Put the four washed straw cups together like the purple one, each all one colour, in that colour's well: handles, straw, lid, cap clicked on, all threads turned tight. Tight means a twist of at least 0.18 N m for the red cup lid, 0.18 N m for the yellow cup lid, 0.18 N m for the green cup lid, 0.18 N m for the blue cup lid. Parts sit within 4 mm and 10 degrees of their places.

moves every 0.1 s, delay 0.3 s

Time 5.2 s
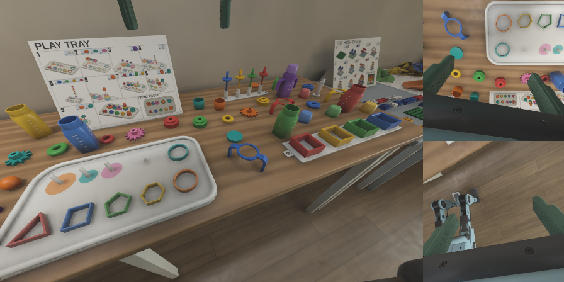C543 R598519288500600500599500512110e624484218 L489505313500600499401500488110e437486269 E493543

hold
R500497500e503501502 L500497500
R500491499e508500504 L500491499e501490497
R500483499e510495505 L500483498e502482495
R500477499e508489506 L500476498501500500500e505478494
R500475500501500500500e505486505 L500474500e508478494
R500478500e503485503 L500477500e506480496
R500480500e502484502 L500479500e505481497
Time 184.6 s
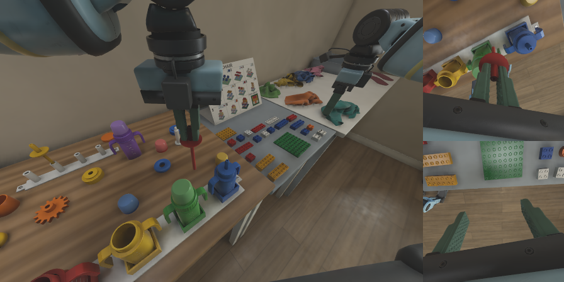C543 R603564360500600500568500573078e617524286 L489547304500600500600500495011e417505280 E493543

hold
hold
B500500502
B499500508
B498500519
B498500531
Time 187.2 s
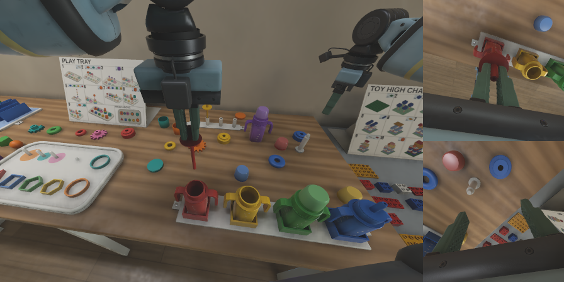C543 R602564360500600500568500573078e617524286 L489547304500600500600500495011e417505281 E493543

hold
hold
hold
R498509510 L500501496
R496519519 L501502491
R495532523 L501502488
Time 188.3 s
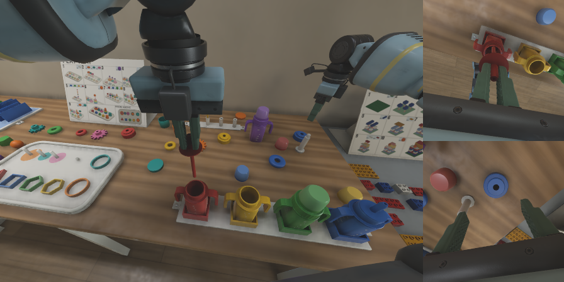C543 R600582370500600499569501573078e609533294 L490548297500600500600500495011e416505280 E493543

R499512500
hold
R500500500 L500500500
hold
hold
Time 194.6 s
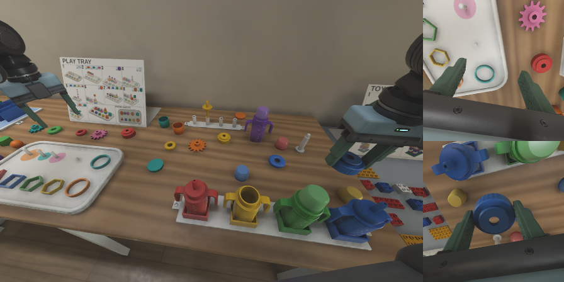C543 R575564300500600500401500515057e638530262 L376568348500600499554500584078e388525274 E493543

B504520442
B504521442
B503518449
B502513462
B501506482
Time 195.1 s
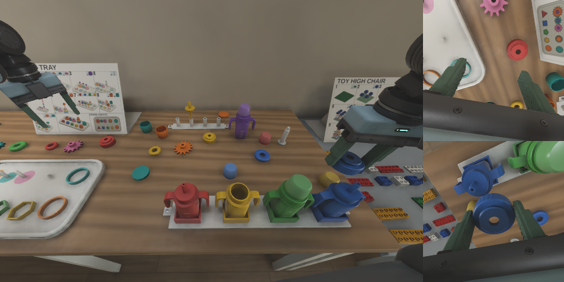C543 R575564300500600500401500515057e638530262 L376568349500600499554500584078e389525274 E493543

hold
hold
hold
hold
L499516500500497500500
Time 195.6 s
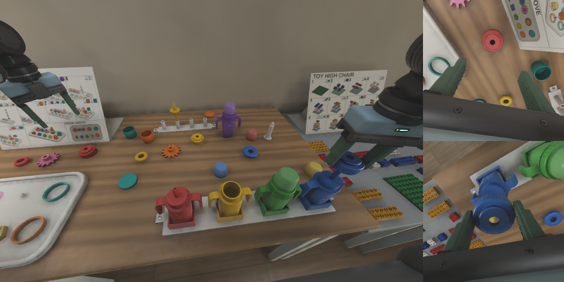C543 R575564300500600500401500515057e638530262 L376568348500600499554501584078e389525274 E493543

L499533500500494500500
L498547500500491500500
L497553500501489500500
L498546500501491500500
L499530500500495500500e498511500
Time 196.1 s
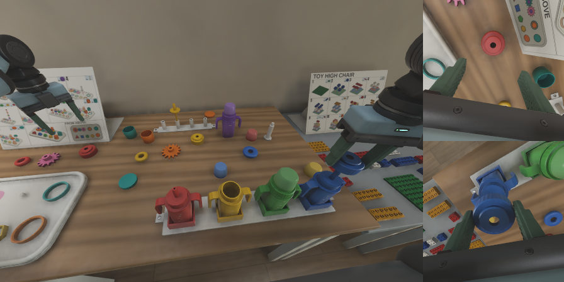C543 R575564300500600500401500515057e638530262 L376580348500600499547501588078e385531273 E493543

L500515500500498500500
hold
hold
hold
R500514498 L500513500
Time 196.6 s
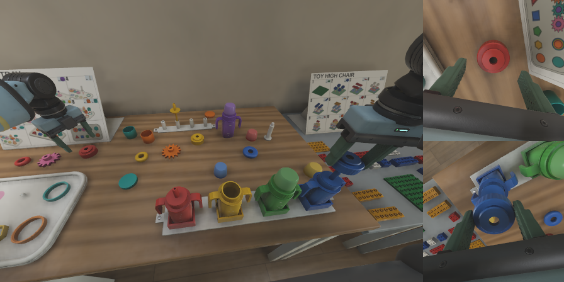C543 R575564300500600500401500515057e638530262 L375595348500600500539500592078e383538272 E493543

R500528496500500500490 L499526500
R500528497 L499523500
R500521499 L500512501
R500516500 L501509500
R500513500 L500511499
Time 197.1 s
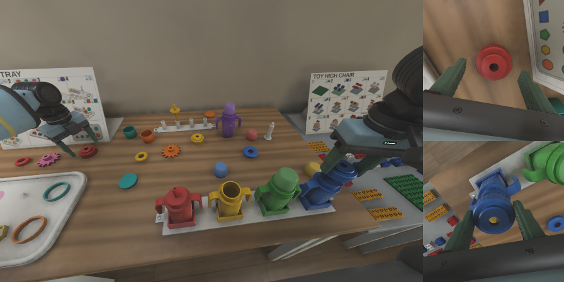C543 R575573299500600500401500515057e639534260 L375602348500600500539500592078e383541272 E493543

R500510500 L500509500
R500508500500502500500 L500505500500500500476
R500504500500512500500
R500503500500526500500
R500503500500540500500
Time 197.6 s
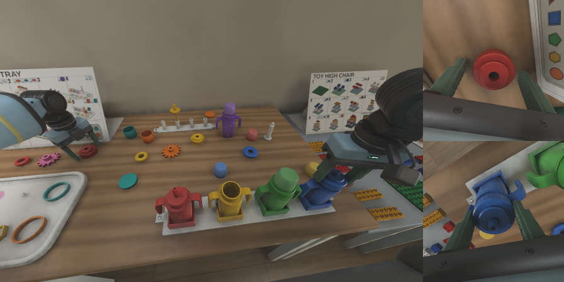C543 R575579299500600500401500516057e640536259 L375607348500600500539500592078e383544272 E493543

R500503500500550500500e498497501
R500503500500555500500
R500503500500556500500
R500503500500556500500
R500503500500556501500e499498500
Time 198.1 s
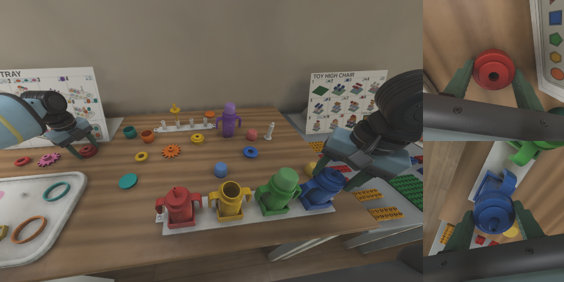C543 R575579299500600501440499580057e640535259 L375607348500600500539500592057e383544272 E493543

R500503500500556501500
R500503499500556501500
R500503499500555501500
R501503499500556501500
R501503499500556501500e500499499
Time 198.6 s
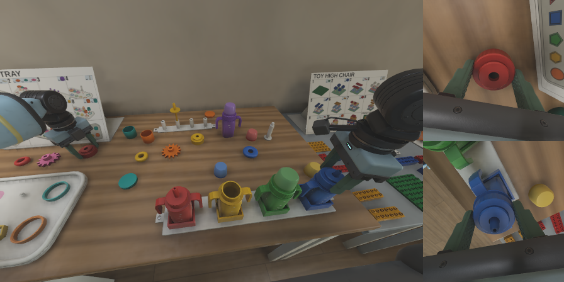C543 R575579299500600501539499592057e639535260 L375607348500600500539500592057e383544272 E493543

R501503499500556501500
R500503499500556501500
R500503499500555501500e500498499
R501503499500556501500
R501503499500557501500
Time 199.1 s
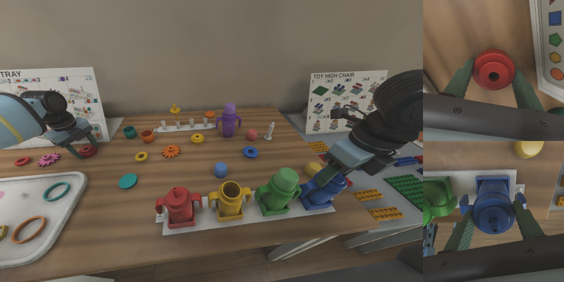C543 R575579300500600501599499512057e639535260 L375607348500600500539500592057e383544272 E493543

R500503498501556501500
R500503498501555501500
R500504499500555501500e501499498
R500504499500555501500e500498499
R500503499501547501500e500498498
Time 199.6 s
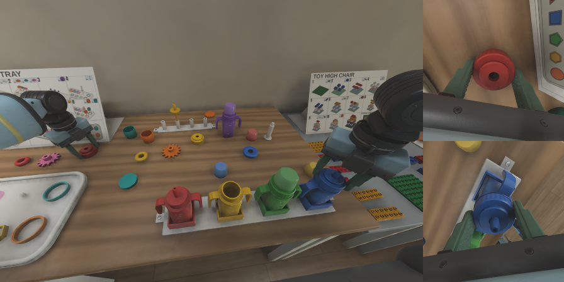C543 R576580299500600501560500420057e640535259 L375607348500600500539500592057e383544272 E493543

R500502499501537500500
R500502499500521500500
R500502500500508500500
hold
hold
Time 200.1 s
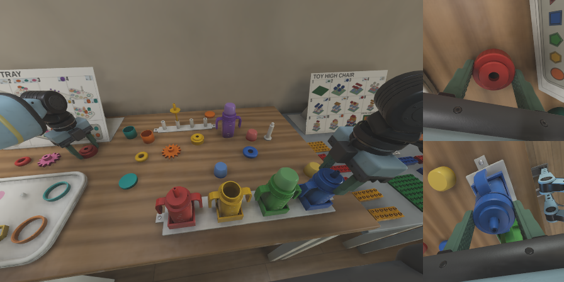C543 R575580299500600500489500401057e640534259 L375607348500600500539500592057e383544272 E493543

R500500500
hold
hold
hold
R500500500500500500511
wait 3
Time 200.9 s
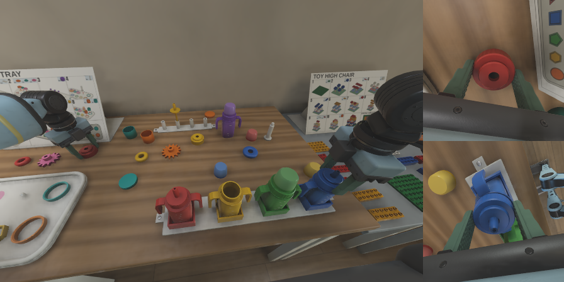C543 R575580299500600500488500401064e640534259 L375607348500600500539500592057e383544272 E493543

R500500500500498500500 L500499500
R500500500500480500500 L500487500500498500500
R500500500499457499500 L501471500500496500500
R501500500499445499500 L504454498500490500500
R500500501499443500500 L508443494500484500500
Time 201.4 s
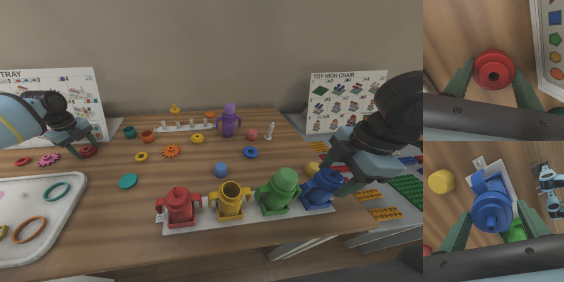C543 R575580299500600500500500400068e640534259 L375605348500600500538500593057e383543272 E493543

R500500501499442500500e500498499 L516440490500480500500e494470490
R500500500499442499500 L525445485499477500500e495471489
R500499500500442499500 L534452480499475500500e493476486
R499500501499442500500 L541460476500473499500e491482485
R499500500499442500500 L547469473500472499500e492485485
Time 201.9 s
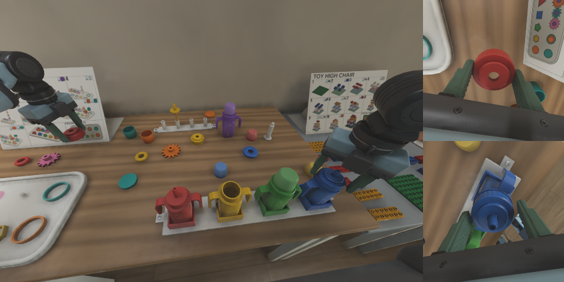C543 R575580299500600500588500452068e640534259 L382576344500600500507500600057e381529268 E493543

R499500500499443499500 L550477471499471500500e495487488
R500501500499443499500 L553485470499470500500e498490493
R500500500499442500500 L555490469500469499500e500489495
R499500500499443500500 L556496469499469499500e503489498
R499500499500442499500 L557499468499469499500
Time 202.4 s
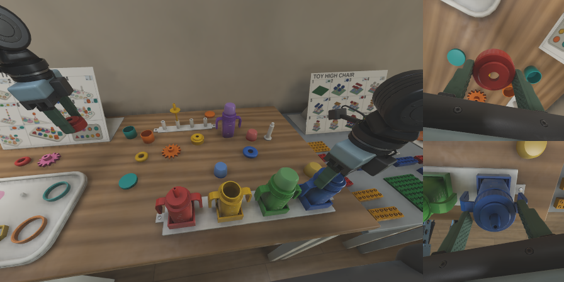C543 R575580299500600500583500556068e639534260 L408560330499600501455499589057e377521261 E493543

R500500499500442499500 L557501468500470499500
R500500499499443499500 L556502469500470499500
R500500500499442500500 L557502469499471499500e518483510
R500500500499442500500 L558502469499472498500e522480511
R501500499499442499500 L558504468500473499500
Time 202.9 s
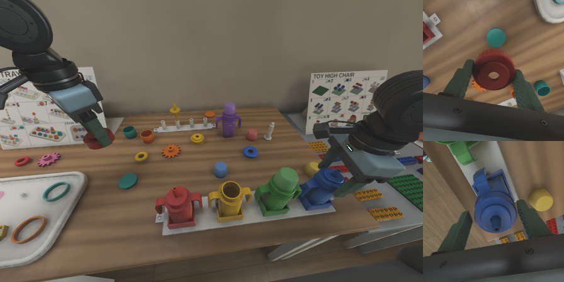C543 R575580299500600500489500599068e639535260 L438558312499600501413499550057e381515262 E493543

R500500499500442499500e500499499 L556506468500475499500
R500500500500442500500 L553508470500478499500
R501500500499442500500 L549510473499481499500
R501501500499442499500 L538514479499486499500e528490512
R500500500499443499500 L525516487499491499500e519494508
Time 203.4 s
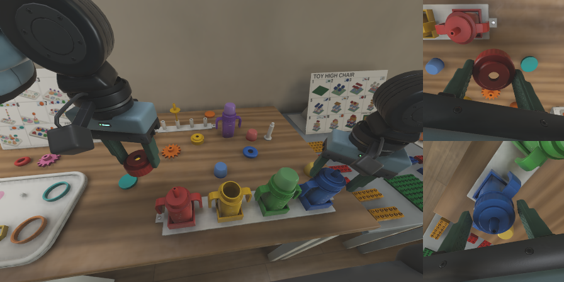C543 R575579299500600500406500535068e640536259 L468560295499600501400499504057e396504269 E493543

R500500500499453500500 L512511494500495499500e509499505
R500502500500465500475 L504504498e502501502
R500502500500480500500
hold
hold
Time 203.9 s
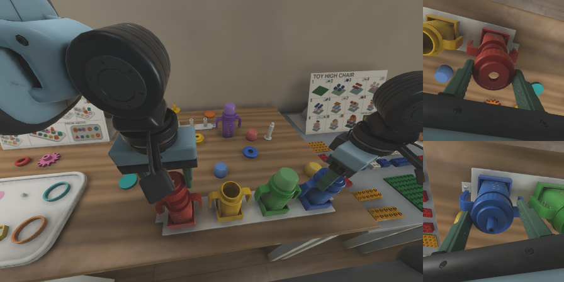C543 R575580299500600500416500446068e640537259 L480566289500600500401500488057e405501273 E493543

hold
hold
hold
hold
R500500500501524500500 L499510502
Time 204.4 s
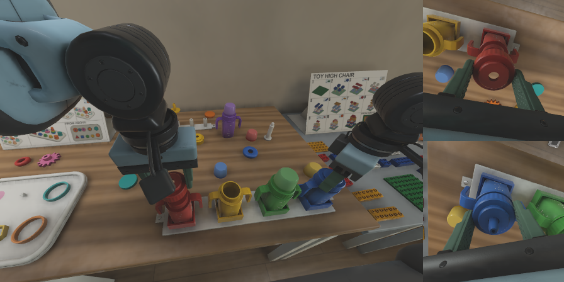C543 R575580299500600500420500441057e640537259 L480566289500600500401500488057e405501273 E493543

R500500500501548500500 L499519503500500500490
R499500500500556501500e500497499 L499521502500500500490
R499500500500558501500 L500519501500500500490
R499500500501558500500 L500516500
R499500500501557500500 L500513500
R500500500501558500500e500497499 L500510500
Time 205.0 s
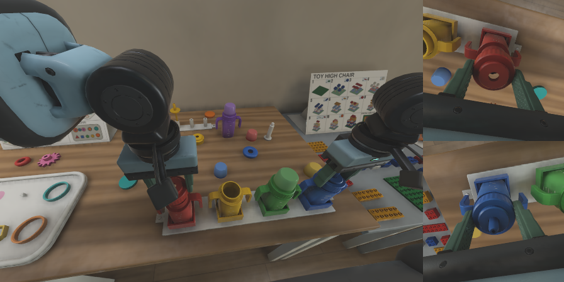C543 R575580299500600500400500505057e640536259 L480574290500600500401500488056e406505276 E493543

R500500500501557500500 L500508500500502500500
R501500500501557500500 L500504499500513500500e499503501
R501500500500558500500 L500502499500526500500e498505502
R501500500500558500500 L500503500500540500500
R501500500500557500500 L500503500499552500500e497513505
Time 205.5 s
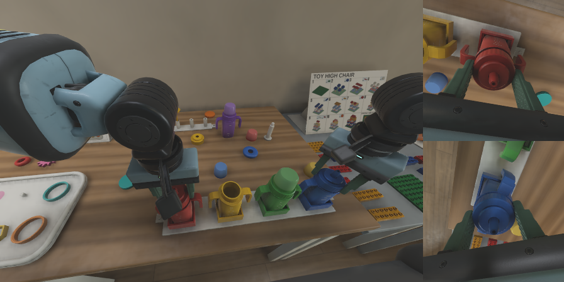C543 R575580299500600500458499591057e640536259 L480579290500600500400500492056e406508277 E493543

R501500500500558500500 L500503499499557500500
R501500500500558500500 L500502499500558500500
R502500500499557500500e499497500 L500502499500558500500e497515505
R502500499499558500500 L500502500500558500500
R501500499500557500500 L500502500500557500500e499513504
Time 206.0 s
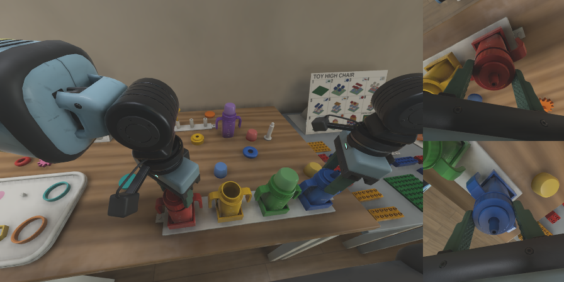C543 R575581299499600501562500579057e640536259 L480579290500600500429500570056e404515280 E493543

R501500499500558500500 L500502500500558500500
R501501499500558500500 L500502500500558500500e499511503
R501501499500556500500 L499502501500558501500
R501500499500546500500e500496499 L499502501501558501500
R501500499499534500500 L499503501501558500500
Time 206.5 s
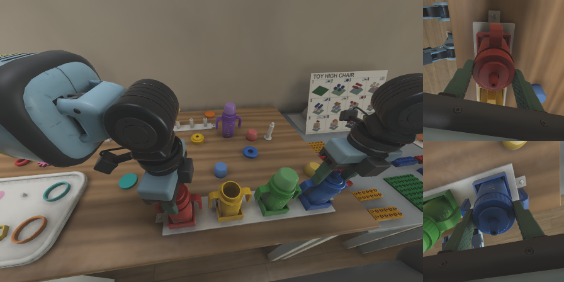C543 R575581300499600501598501482057e640535259 L480580289501600500529500596056e403521282 E493543

R501500499499523500500 L500503501501558500500e500509502
R501501499499515499500 L500502501501557501500
R501501499499511499500 L500502502501557501500
R501500499499510500500 L500503502500558500500e500511503
R501500499499510500500 L499503502500557500500
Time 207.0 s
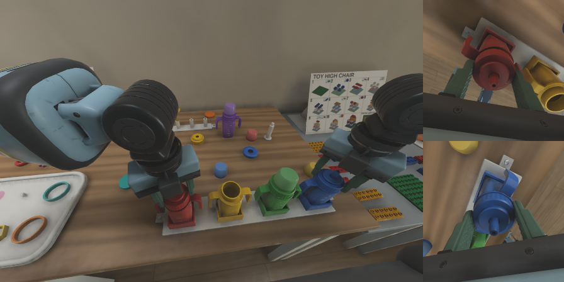C543 R575580299499600501564501424057e640535259 L480579289500600500598500519056e403526283 E493543

R501501499499511499500 L500503501501556500500
R500501499499511499500 L500502501501549500500e500506501
R501500499499510499500 L500501502501537500500
R501500499499510499500 L500501502501521500500
R501501499499511499500 L500501501501508500500
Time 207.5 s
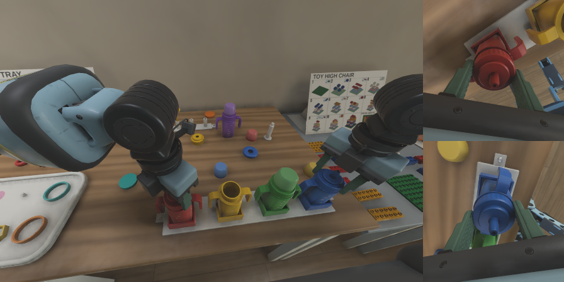C543 R575581299499600501547501412057e640535259 L480580289500600499565499424056e403532284 E493543

R501501499499511499500
R500500500500500500500 L500500500500500500500
hold
hold
hold
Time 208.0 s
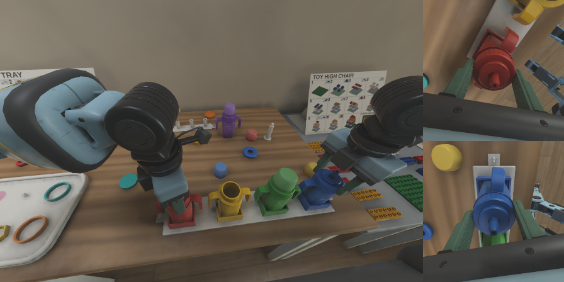C543 R576582300500600501532501405057e640535259 L480581289500600499543499410056e403533285 E493543

hold
R500500500500493500500
R500500500500488500515 L500500500500500500511
R500500500500491500500
hold
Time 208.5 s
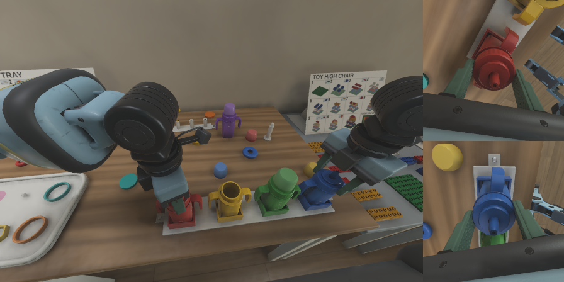C543 R575582300500600501539501408057e640535259 L480581289501600499543499410056e403533285 E493543

hold
R500497500 L500500500500496500500
R500483500 L500499500500476500500
R499468502 L500498500500454500500
R494460513499495500500 L500499500500445500500e500488498
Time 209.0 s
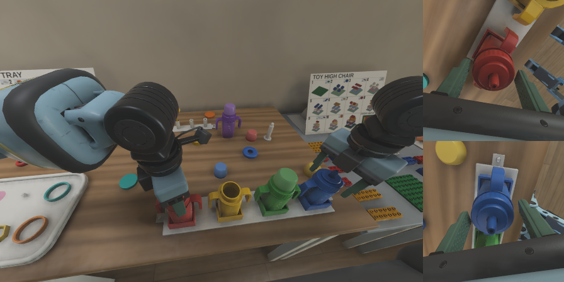C543 R575581300500600502546502411072e640535259 L480581289501600499545499411067e403533285 E493543

R488459526499488500500 L500500500499443500500
R482471542499479499500e475476534 L500500500499443500500
R477486554499472499500 L500500500500442501500
R474495558499466499500 L500500501500443501500e501489498
R474499559500462499496 L501500500500443500500
